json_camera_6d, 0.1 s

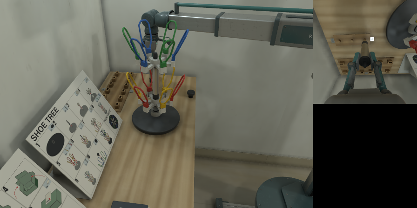R -23 -209 1254, 0 81 59, -14 58 -80, 26. Base. Camera 749, -1 -81 -59
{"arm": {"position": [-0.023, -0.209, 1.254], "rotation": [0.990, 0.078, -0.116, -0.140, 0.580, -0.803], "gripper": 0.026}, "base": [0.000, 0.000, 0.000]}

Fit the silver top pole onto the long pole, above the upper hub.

{"arm": {"position": [-0.022, -0.267, 1.209], "rotation": [0.990, 0.077, -0.116, -0.140, 0.580, -0.803], "gripper": 0.000}, "base": [0.000, 0.000, 0.000]}
